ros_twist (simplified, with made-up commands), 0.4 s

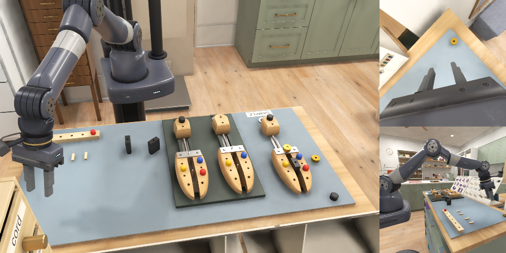R 672 -334 121, 28 -21 -94, -59 -80 0, 42. Base. Camera 1285 -153 766, -72 25 -64, 32 95 1

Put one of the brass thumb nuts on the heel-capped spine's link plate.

twist: {linear: {x: 0.060, y: -0.192, z: -0.121}, angular: {x: -0.06, y: -0.10, z: -0.14}}
gripper: {position: 0.042}
cmd_vel: {linear: {x: 0.000, y: 0.000}, angular: {z: 0.000}}
